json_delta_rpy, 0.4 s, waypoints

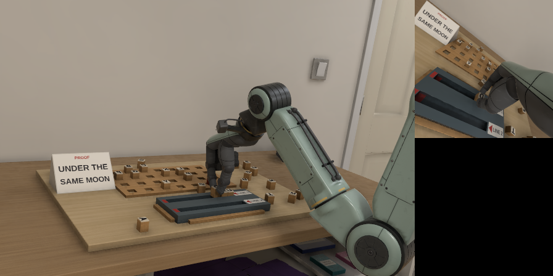R 539 57 64, 3 -2 -100, 98 -18 4, 5, tips 20 39 149, 22 71 150, 8 54 76, -14 52 67. Camera -211 729 398, 75 -62 -22, -61 -78 12

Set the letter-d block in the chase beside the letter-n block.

{"arm": {"position": {"x": -0.1, "y": 0.4, "z": -3.6}, "grip": 0.00, "thumb": {"thumb_x": 1.8, "thumb_y": 10.1, "thumb_z": -2.2}, "index": {"index_x": 1.4, "index_y": -10.3, "index_z": -3.2}, "middle": {"middle_x": 0.0, "middle_y": -0.3, "middle_z": 0.2}, "ring": {"ring_x": 0.0, "ring_y": 0.1, "ring_z": 0.0}}}
